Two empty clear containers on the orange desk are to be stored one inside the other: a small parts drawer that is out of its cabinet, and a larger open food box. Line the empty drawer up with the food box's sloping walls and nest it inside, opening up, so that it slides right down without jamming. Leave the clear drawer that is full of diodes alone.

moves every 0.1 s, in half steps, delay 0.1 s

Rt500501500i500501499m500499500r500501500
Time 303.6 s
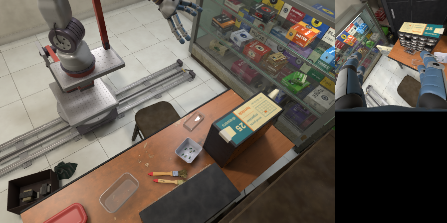C555 R530626445578561489465528411126t518426647i518574647m482574647r482426647e395549463

Rt500501499i500509496m500497500r500503500
Rt500515504m500483505r500517505
Rt500527507m500483505r500517505
Rt500527506m500483504r500517504
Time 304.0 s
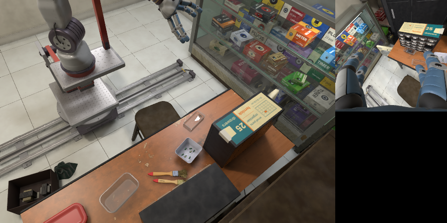C555 R530626445578561489465528411126t518440650i518582643m482562650r482438650e395549463

Rt500530502m500482502r500518502
Rt500533497m500482502r500518502
Rt500533494m500484501r500518501
Rt500532489m500488500r500517500
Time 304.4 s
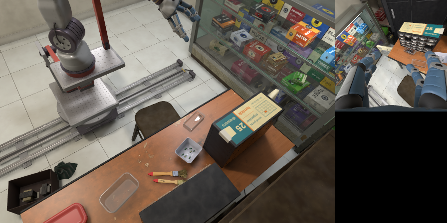C555 R530626445578561489465528411086t518480650i518582643m482542653r482459653e395549463

Rt500530485m500492499r500517499
Rt500528482m500494499r500517498
Rt500524478m500495498r500517497
Rt500521476m500495498r500517496
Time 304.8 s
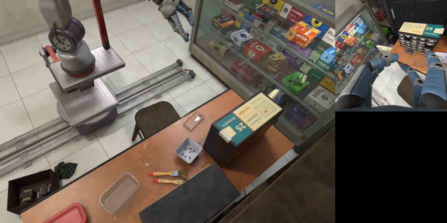C555 R530626445578561489465528411050t518516630i518582643m482533652r482479651e395549463

Rt500513481m500496498r500516495
R503504495502502501500t500507488m500495498r500516494
R509512487503504502500t500502492m500495498r500515493
R520530472508510506500t500500494m500495498r500515493
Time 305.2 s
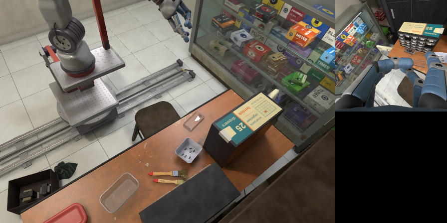C555 R530627444577562488464529411036t518530610i518582643m482527649r482498645e396549463

R530550458512518511500t500499497m500496498r500514492
R538576446516524516500t500498498r500513491
R541592439517528517500t500498498m500499499r500509493
R539604439519528518500t500499497r500506494
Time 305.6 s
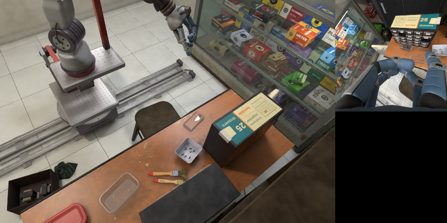C555 R537641434569571484448533421038t518528606i518582643m482523647r482513635e413551460

R535608441519528518500t500500496r500505494
R534610446517526517500t500500496r500504495
R533614447516526516500t500500497r500503495
R531616453514524515500t500500498r500503495
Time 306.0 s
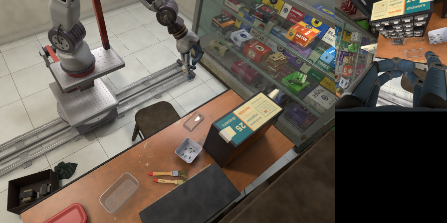C555 R544664422556581482430534437038t518528601i518582643m482524647r482517629e434558453

R531616456513522517500r500502495
R531618461511520515500r500502495
R531620463510520514500t500500501r500502495
R528618468508516513500r500502495
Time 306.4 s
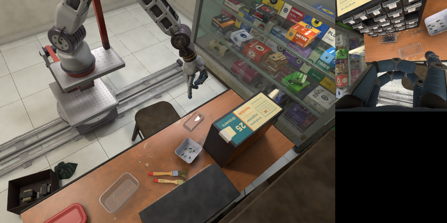C555 R550688414544588482418531451038t518528600i518582643m482523647r482520623e454571445

R528618471506514512500t500501502r500501495
R526606477506510509500r500501495
R522590484504508505500t500501502r500501495
R515562489502504504500t500501502r500501495
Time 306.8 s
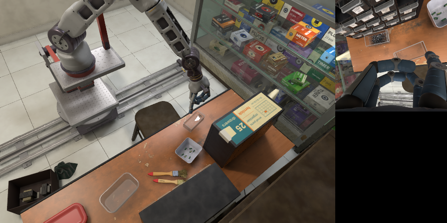C555 R555710409536592482413527459037t518529602i518582643m482523647r482522617e469585440

R512542494500502503500t500500503r500501495
R507522497t500500502r500501495
Rr500500495
Rr500500495
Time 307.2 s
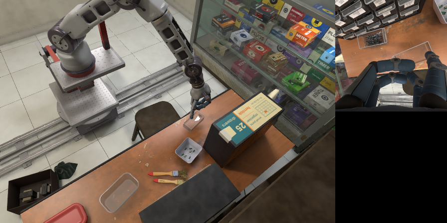C555 R557716408535592482412526460037t518529605i518582643m482523647r482523611e472590438

Rr500500495
Rt500500499r500500495
R501504498t500500498r500500495
R502512497r500500495
R503524492502500501500t500500498r500499495
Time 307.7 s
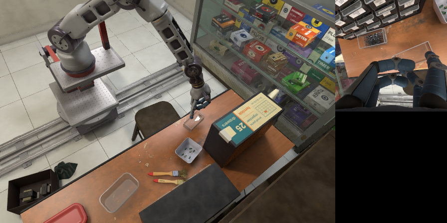C555 R557716408535592482412526460037t518529604i518582643m482523647r482523604e473591438

R507534487r500499495
R507542487r500499496
R504546491
R501544496
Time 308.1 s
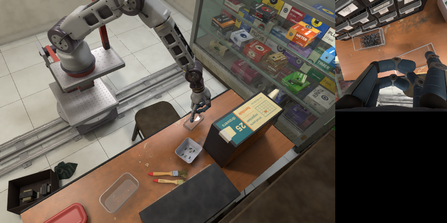C555 R558723406534592483412525460037t518529602i518582643m482523647r482522598e476596436

R500540497
R500530500
R501518498
R500508500
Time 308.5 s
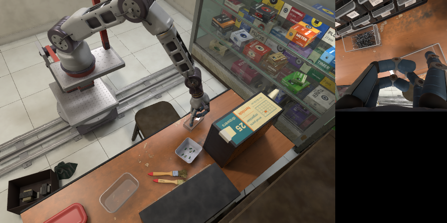C555 R558731406534592483412525460037t518529602i518582643m482523647r482522597e479600435

R500504500
hold
hold
Ri500502499
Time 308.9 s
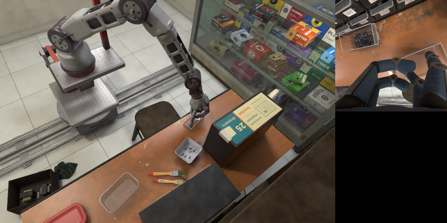C555 R558732406534592483412525460037t518529602i518582643m482523647r482522597e479601435

Ri500514492m500492501
Ri500515490
Ri500515489m500491500
Ri500506495m500491499
Ri500506495
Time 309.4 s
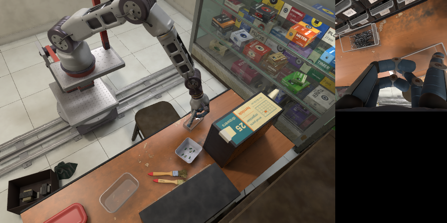C555 R558731406534592483412526460050t518529602i518595635m482515648r482522597e479601435

hold
Rt500499499m500495499
Ri500505495m500492497
Rm500489496
Rm500487495
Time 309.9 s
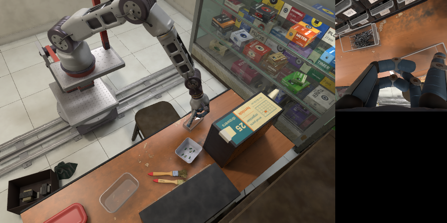C555 R558731406534592483412526460051t518529601i518596635m482512647r482521598e479601435

Ri500506495m500487495
Ri500506495m500488495
R500498500
R500490500
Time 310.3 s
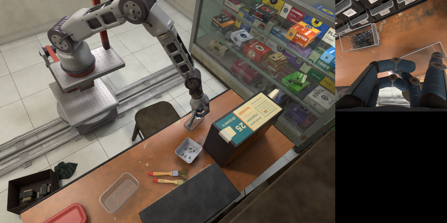C555 R558731406534592483412525460049t518528601i518593637m482508646r482521598e479601435

R498474499
R495448497
R490424490
R474410471
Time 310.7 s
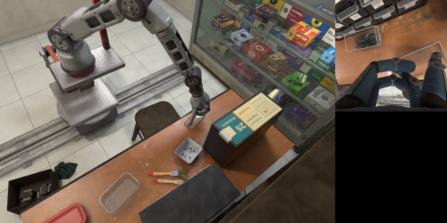C555 R557724405535592483412526460048t518528601i518593638m482507646r482521598e475594435

R452412451
R432430429500498500500
R421452418
R414474411
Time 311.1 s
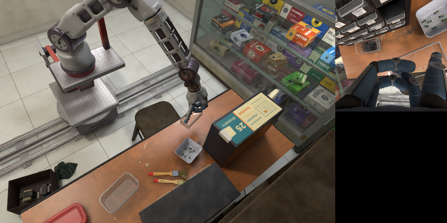C555 R547708394535592483412526459048t518528601i518593638m482507646r482521598e462583430

R410482409499500502500
R410492406
R410494406499498502500
R410500406
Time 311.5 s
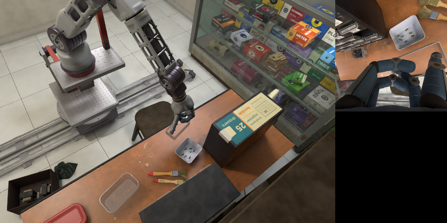C555 R529705376535592483412525459048t518528601i518593638m482507646r482521598e452578421

R410502406
R410504406
R410508406499498502500
R409510408
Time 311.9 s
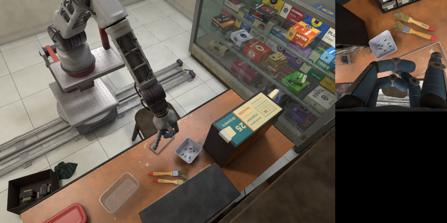C555 R510705356535592483412525459048t518528601i518593638m482507646r482521598e442578411

R410512406
R412512407499500502500
R412516407
R412518410499500502500
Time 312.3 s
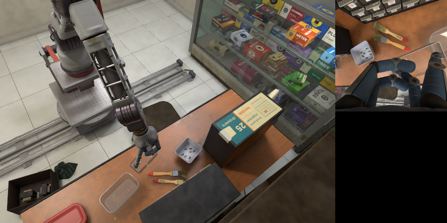C555 R492708337534592483413524458048t518528601i518593638m482507646r482521598e433581400

R415518412
R428520426499498502500
R442518441
R462516460
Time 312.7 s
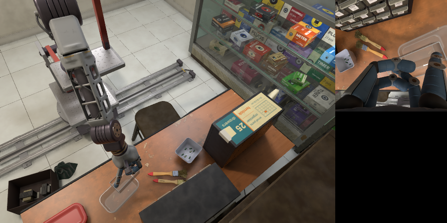C555 R476712321534593483413524457048t518528601i518593638m482507646r482521598e426586390

R476510475
R490506490
hold
hold
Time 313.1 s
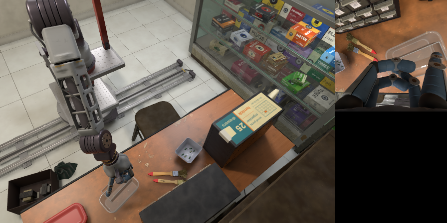C555 R472713316533593482413523457048t518528601i518593638m482507646r482521598e424588388

hold
R503504495
R505510489499502502500
R508518481499504502500
R510524480
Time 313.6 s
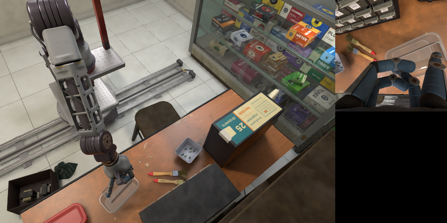C555 R472715315533593482412523457048t518528601i518593638m482507646r482521598e425590386

R506534485
R502540494
R501544498
R500542500
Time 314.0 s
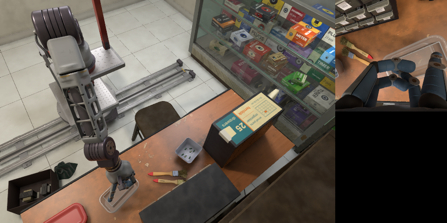C555 R473722312532593481412522458048t518528601i518593638m482507646r482521598e427596383

R500538500
R500532500
R500524500
R500516500
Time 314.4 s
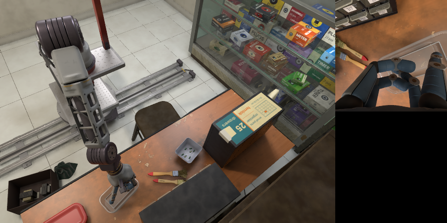C555 R474729312532593481412522458048t518528601i518593638m482507646r482521598e428600380

R500512500
R500508500
hold
hold
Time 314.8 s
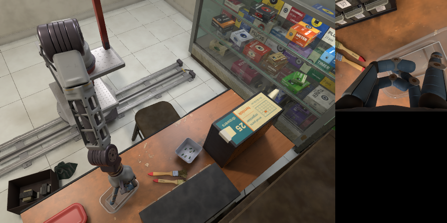C555 R474731312532593481412522458048t518528601i518593638m482507646r482521598e429601380

Ri500503498m500508500
Ri500504497m500507499
Rm500507499
Rm500508500
Rm500505501
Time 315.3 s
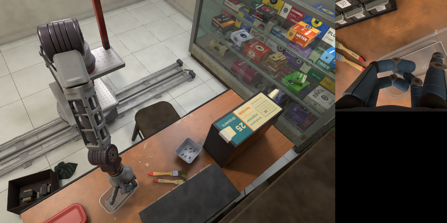C555 R474731312532593481412522458051t518528601i518595635m482514645r482521598e429601380

Rm500503501
Rm500500501
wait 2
R500492500
R500482500
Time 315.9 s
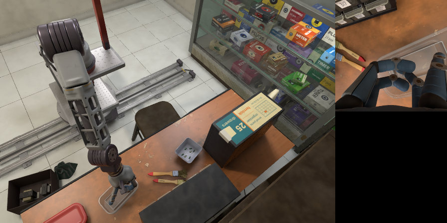C555 R474731312532593481412522458052t518528601i518596635m482517646r482521598e428601380

R499460502m500501501
R499442502
R499418502498500499500
R497410505
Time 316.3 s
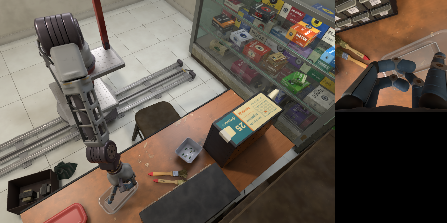C555 R473722312533593481412522458052t518528601i518596635m482518647r482521598e426593384

R491404516492500497500
R484408526489500495500
R479418539489502495500
R475438546492502497500
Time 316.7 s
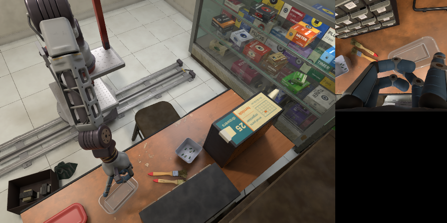C555 R471703316535590476412522457052t518528601i518596635m482518647r482521598e421579395

R479460539
R486478527
R493492513
R498496506
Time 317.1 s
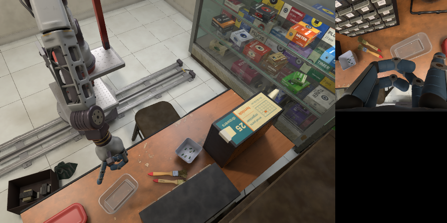C555 R468695323536589473412522457052t518528601i518596635m482518647r482521598e418573402

hold
R500500500
Rt500490520i500471514m500503500r500491523
Rt500451544i500429512m500507500r500457548
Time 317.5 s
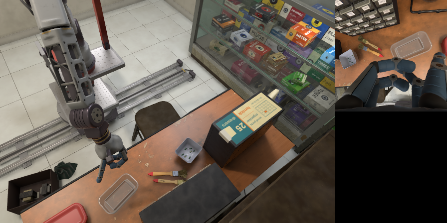C555 R467695323536590473412522457049t518527605i518592638m482519647r482521602e418573402

Rt500447541i500437509m500510500r500457543
Rt500453523i500464498m500512499r500455526
Rt500475505i500495497m500512500r500471508
Rt500485501i500507499m500512500r500479503
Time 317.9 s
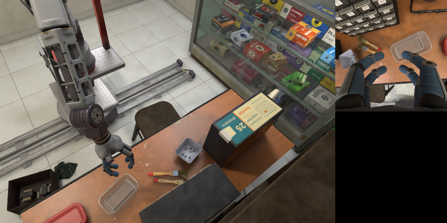C555 R467695323536590473412522457045t518471647i518532647m482531647r482473646e418573402

Rt500488500i500510500m500512500r500485501
Rt500486500i500512500m500512500r500487500
Rt500487500i500512500m500512500r500488500
Rt500487500i500512500m500512500r500488500
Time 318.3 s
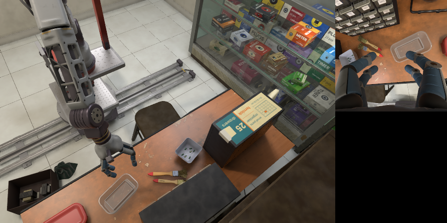C555 R467695323536590473412522457074t518455647i518545647m482545647r482456647e418573402

Rt500488500i500512500m500512500r500488500
Rt500489500i500512500m500512500r500488500
Rt500488500i500512500m500512500r500488500
Rt500490500i500511500m500511500r500488500
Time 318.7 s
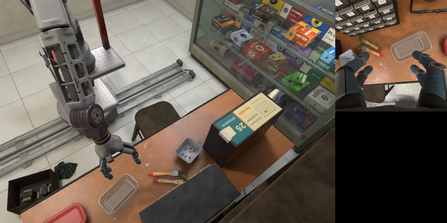C555 R467695323536590473412522457103t518440647i518559647m482559647r482441647e418573402

Rt500490500i500511499m500511499r500488499
Rt500490500i500511499m500511499r500489499
Rt500494500
Rt500496500
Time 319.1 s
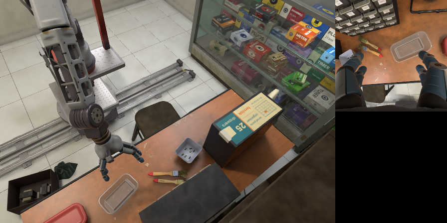C555 R467695323536590473412522457126t518428647i518573646m482573646r482427646e418573402

hold
hold
hold
hold
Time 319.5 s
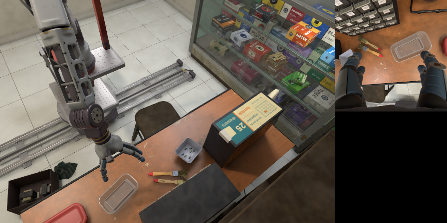C555 R467695323536590473412522457126t518426647i518574646m482574646r482426646e418573402

hold
hold
hold
hold
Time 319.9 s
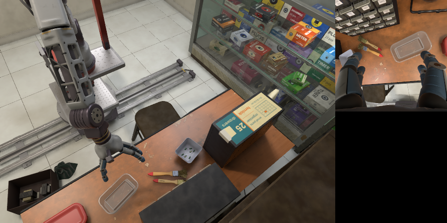C555 R467695323536590473412522457126t518426647i518574646m482574646r482426646e418573402

done
